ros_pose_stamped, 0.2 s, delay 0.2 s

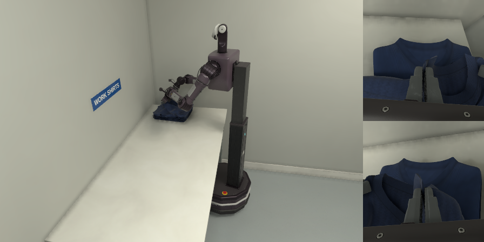R 641 -132 957, 49 47 -73, 40 -87 -29, 4. L 623 -8 956, 63 -26 -73, -5 -95 29, 3. Base. Camera -558 1850 1909, 42 -78 -47, -89 -45 -4
right_pose: {position: {x: 0.6412, y: -0.1325, z: 0.9568}, orientation: {x: -0.919, y: -0.148, z: -0.301, w: 0.207}}
right_gripper: {position: 0.0040}
left_pose: {position: {x: 0.6229, y: -0.0080, z: 0.9556}, orientation: {x: 0.930, y: 0.025, z: 0.334, w: 0.148}}
left_gripper: {position: 0.0034}
base: {forward: 0.0000, left: 0.0000, turn_left: 0.000}

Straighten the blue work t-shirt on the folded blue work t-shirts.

right_pose: {position: {x: 0.6614, y: -0.1360, z: 0.9384}, orientation: {x: -0.928, y: -0.141, z: -0.278, w: 0.202}}
right_gripper: {position: 0.0011}
left_pose: {position: {x: 0.6404, y: 0.0013, z: 0.9381}, orientation: {x: 0.938, y: 0.034, z: 0.312, w: 0.148}}
left_gripper: {position: 0.0000}
